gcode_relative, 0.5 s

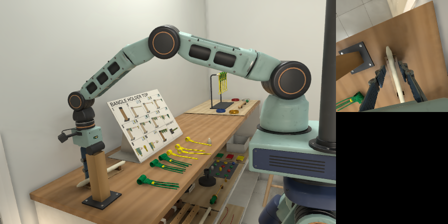R 639 216 35, 0 0 -100, 99 -11 0, 44. Base. Camera -19 772 423, 49 -85 -21, -87 -48 -8

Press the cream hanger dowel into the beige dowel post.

G91 G1 X-0.4 Y-0.1 Z-0.2 A0.0 B0.0 C0.0 S3.5
